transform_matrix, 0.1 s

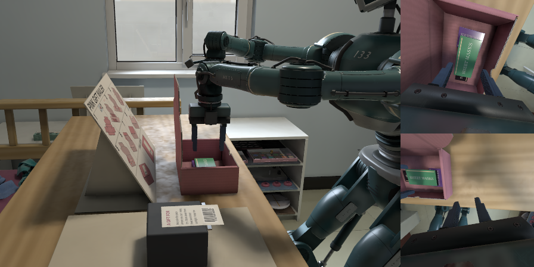R 470 -206 162, 7 10 -99, 26 -96 -8, 35. L 507 -6 93, 0 -2 -100, -100 1 -1, 65. Base. Camera 651 996 458, -11 -94 -31, -99 11 2
right matrix: 0.964 0.255 0.069 0.470 0.248 -0.964 0.100 -0.206 0.092 -0.079 -0.993 0.162; gripper: 0.035
left matrix: -0.014 -1.000 0.005 0.507 -1.000 0.014 -0.016 -0.006 0.016 -0.005 -1.000 0.093; gripper: 0.065
base: 0.000 0.000 0.000

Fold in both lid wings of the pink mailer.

right matrix: 0.875 0.472 0.107 0.479 0.446 -0.872 0.200 -0.205 0.188 -0.127 -0.974 0.172; gripper: 0.038
left matrix: -0.014 -1.000 0.003 0.505 -0.996 0.014 -0.090 0.024 0.090 -0.005 -0.996 0.132; gripper: 0.061
